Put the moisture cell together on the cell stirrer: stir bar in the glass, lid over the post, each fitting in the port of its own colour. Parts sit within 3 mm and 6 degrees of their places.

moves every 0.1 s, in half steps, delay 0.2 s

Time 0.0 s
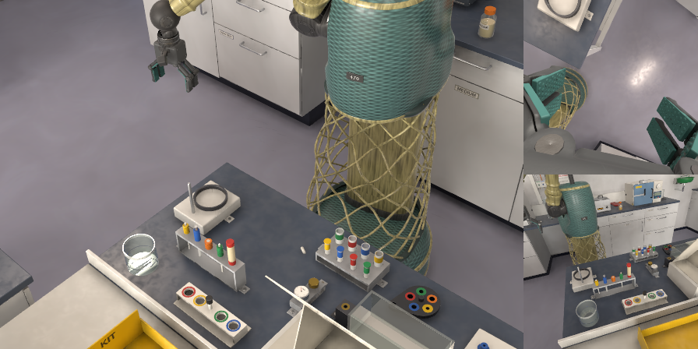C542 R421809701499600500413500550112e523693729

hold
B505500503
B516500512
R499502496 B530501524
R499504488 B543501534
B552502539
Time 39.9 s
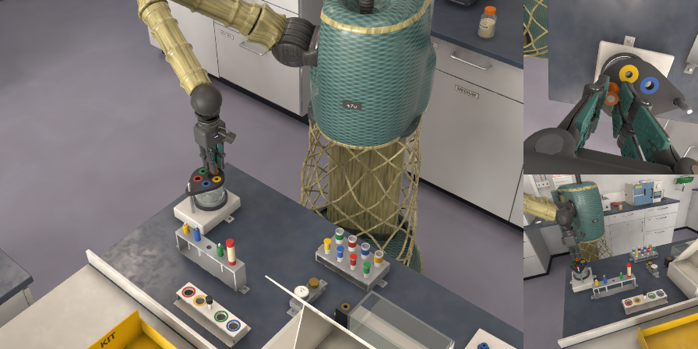C542 R450850651500600500426499433017e401742749

R500498500500500500500
hold
hold
hold
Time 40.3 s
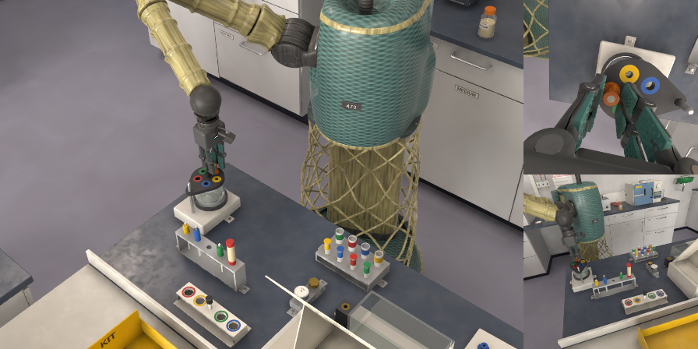C542 R449850651500600500426500433025e401742749

R500476500500500500505
R499452496
R493446476500502500500
R485458452500506500500e512480472
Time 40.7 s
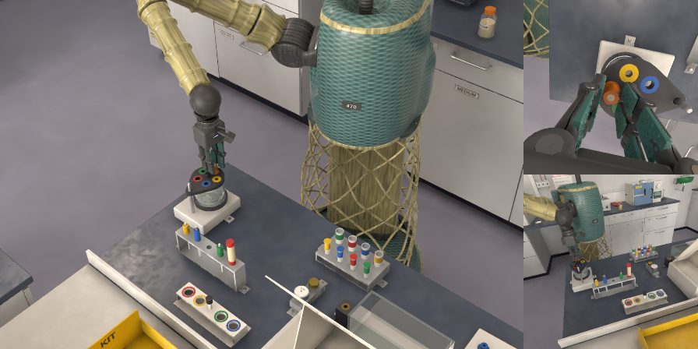C542 R449846651500600500426500433029e402740752

R474482423500512500500e512480440
R466506404500514500500e513480415
R461518397500516500500e515486404
R464520398500516500500e514494406
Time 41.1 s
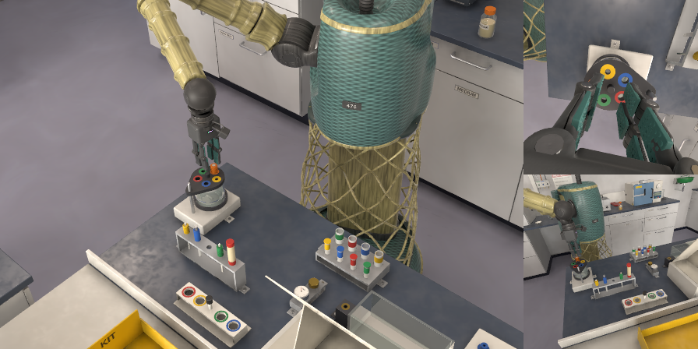C542 R446839642500600500423500437030e404737745

R465520399498516501500e516500408
R464522401498516501500e515506411
R464528405498514501500e515512414
R469534414497512500500e512516420
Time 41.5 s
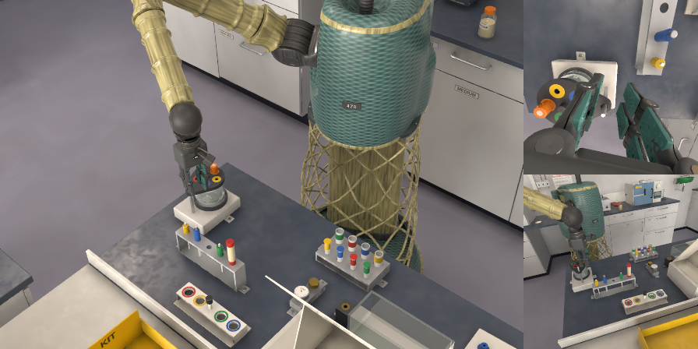C542 R438843619500600501416501446030e408735724

R478538442497508500500e505520442
R490534468e502516464
R496520488e500508486
Re500502497
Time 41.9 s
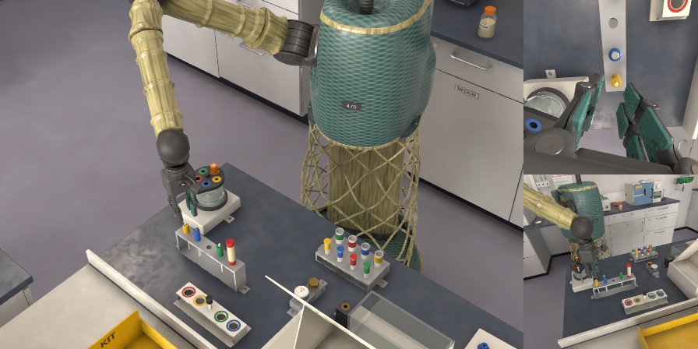C542 R431850602501600501411501454030e411738707

hold
hold
R501520502
R504540502
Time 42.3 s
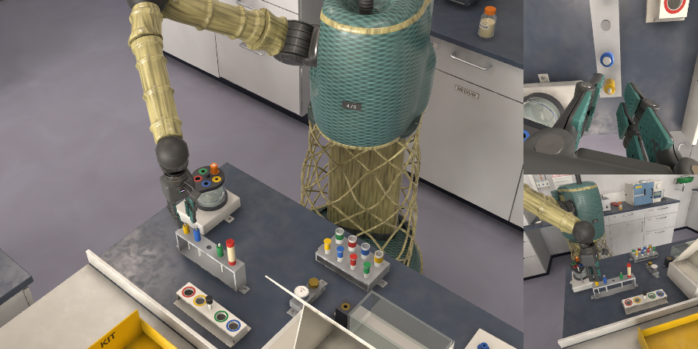C542 R431853600501600500411500454030e411739705

R504542502
R501530502e496512491
R501514502e497510495
Re499504498
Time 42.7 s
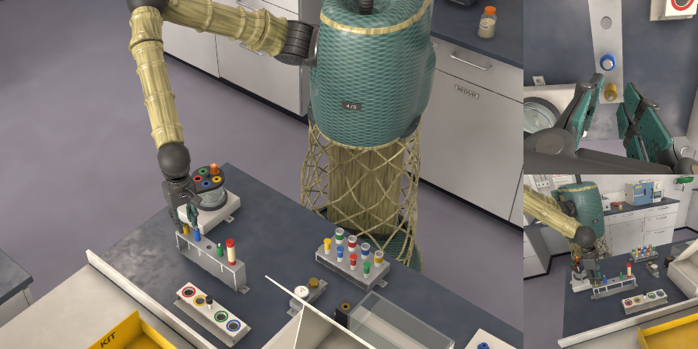C542 R431859600500600500411500454030e411741702

hold
R502500499501502502470
hold
R501500502500500500500
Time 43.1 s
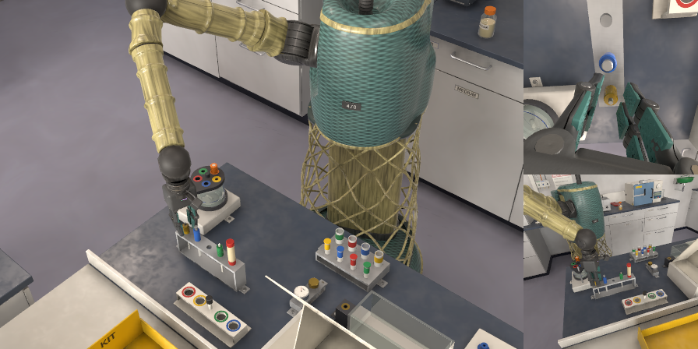C542 R431861600500600500411500454030e410742702

hold
hold
hold
R502498499
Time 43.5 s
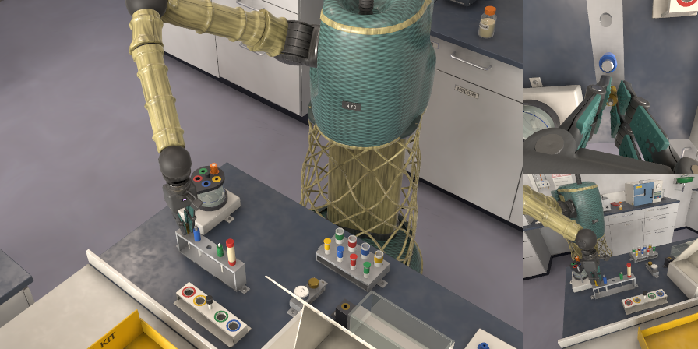C542 R431861601500600500411500455012e410742702

hold
hold
hold
R500480500
R500454500
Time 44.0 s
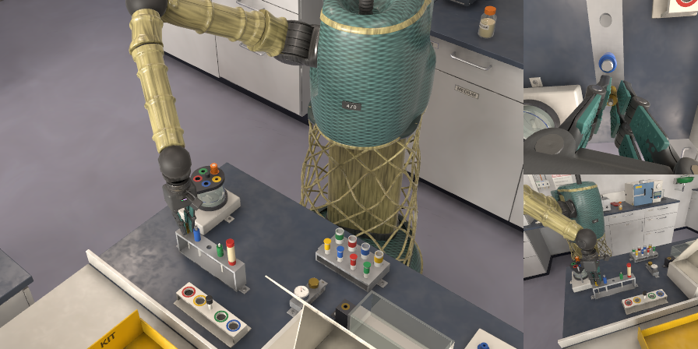C542 R431861600500600500411500455012e411742702

R503426500e502478528
R503410500e504474534
R503400500e508468536
R505400507500502500500e511466536
